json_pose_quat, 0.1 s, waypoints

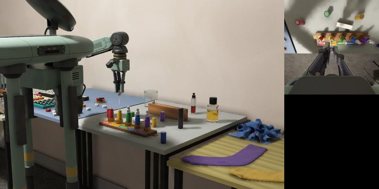R 513 -58 191, 0 0 -100, -9 -100 0, 11. Base. Camera -848 -1199 512, 79 58 -19, 60 -80 0
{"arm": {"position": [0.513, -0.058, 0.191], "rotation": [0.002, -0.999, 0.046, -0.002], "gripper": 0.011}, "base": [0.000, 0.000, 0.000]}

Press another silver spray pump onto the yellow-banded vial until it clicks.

{"arm": {"position": [0.513, -0.058, 0.186], "rotation": [-0.005, -0.999, 0.046, 0.005], "gripper": 0.000}, "base": [-0.001, 0.000, 0.000]}
